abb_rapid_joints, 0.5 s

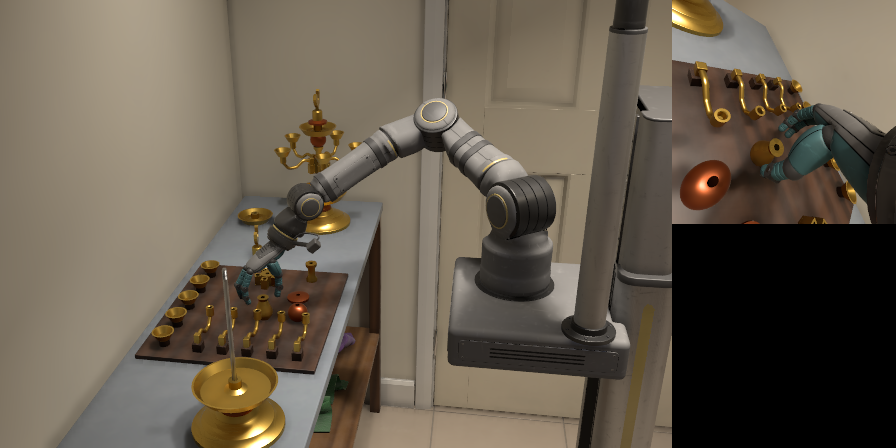R joints 55 66 63 98 -67 25 0, 565 1 64, 0 0 -100, 86 51 0, 52, tips 12 8 105, 20 72 105, 6 72 105. Torso joints 491. Base. Camera 146 1336 857, 17 -89 -42, -98 -18 -2
MoveAbsJ [55.0,65.7,62.7,97.9,-66.6,25.0,0.4], vmax, fine, tool0;
g_MoveTo 51.6;
Set_thumb [12.2,7.6,104.5];
Set_index [20.3,71.6,105.0];
Set_middle [5.6,71.8,105.0];
Set_torso [491.0];
Set_base [0.0,0.0,0.0];

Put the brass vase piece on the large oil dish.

MoveAbsJ [52.3,68.5,57.9,96.9,-70.8,20.7,3.1], vmax, fine, tool0;
Set_thumb [12.2,7.3,104.5];
Set_index [20.2,71.8,105.0];
Set_middle [5.5,72.0,105.0];
Set_base [-0.2,0.1,0.0];
